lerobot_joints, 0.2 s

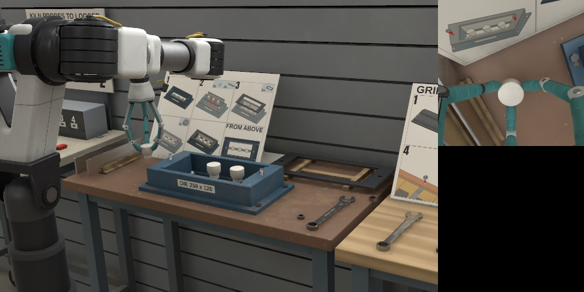R joints 79 9 -89 86 78 -88 -133, 584 105 913, 0 0 -100, -87 -50 0, 33, tips 0 -23 199, 20 12 199, -19 11 199. Torso joints 411. Base. Camera -872 -963 1467, 83 47 -30, 47 -88 -6
{"j1.pos": 79.0, "j2.pos": 8.7, "j3.pos": -88.7, "j4.pos": 85.7, "j5.pos": 78.2, "j6.pos": -88.2, "j7.pos": -132.8, "grip.pos": 19, "thumb_x.pos": 0.0, "thumb_y.pos": -23.5, "thumb_z.pos": 198.8, "index_x.pos": 19.9, "index_y.pos": 11.7, "index_z.pos": 199.0, "middle_x.pos": -18.7, "middle_y.pos": 11.1, "middle_z.pos": 198.6, "t1.pos": 411.3, "forward.pos": 0.0, "left.pos": 0.0, "turn_left.pos": 0.0}

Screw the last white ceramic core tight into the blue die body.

{"j1.pos": 83.1, "j2.pos": 11.7, "j3.pos": -85.1, "j4.pos": 90.9, "j5.pos": 82.3, "j6.pos": -93.1, "j7.pos": -132.7, "grip.pos": 10, "thumb_x.pos": 0.0, "thumb_y.pos": -14.0, "thumb_z.pos": 196.2, "index_x.pos": 7.0, "index_y.pos": 3.7, "index_z.pos": 194.9, "middle_x.pos": -7.7, "middle_y.pos": 4.1, "middle_z.pos": 194.6, "t1.pos": 411.4, "forward.pos": 0.1, "left.pos": 0.1, "turn_left.pos": 0.0}
